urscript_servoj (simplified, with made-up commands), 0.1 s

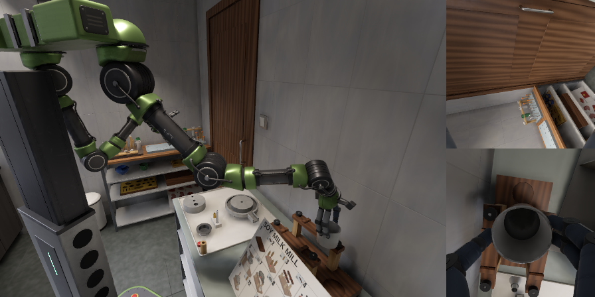R joints 71 35 62 25 -63 124, 322 -849 269, -8 -18 -98, -92 40 0, 64, tips 0 -41 145, 12 40 147, -12 41 147. L joints -18 6 127 -2 -101 -2, 599 57 461, 90 -28 -33, -30 14 -94, 126, tips 0 103 127, 12 -102 129, -12 -102 129. Torso joints 828. Base. Camera -381 -786 805, 83 43 -36, 46 -89 -1
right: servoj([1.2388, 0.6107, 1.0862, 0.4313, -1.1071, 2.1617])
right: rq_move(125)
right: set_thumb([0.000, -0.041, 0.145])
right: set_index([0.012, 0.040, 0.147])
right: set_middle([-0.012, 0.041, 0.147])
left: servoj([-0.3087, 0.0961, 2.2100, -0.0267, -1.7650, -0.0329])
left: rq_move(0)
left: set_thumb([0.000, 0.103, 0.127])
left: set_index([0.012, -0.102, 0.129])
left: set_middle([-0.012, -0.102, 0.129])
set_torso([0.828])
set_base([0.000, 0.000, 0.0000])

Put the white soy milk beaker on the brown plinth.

right: servoj([1.2707, 0.7284, 0.8619, 0.3604, -0.9462, 2.2626])
right: rq_move(155)
right: set_thumb([0.000, -0.026, 0.144])
right: set_index([0.012, 0.028, 0.145])
right: set_middle([-0.012, 0.028, 0.146])
left: servoj([-0.3075, 0.0957, 2.2101, -0.0262, -1.7645, -0.0332])
set_base([0.000, 0.000, 0.0005])
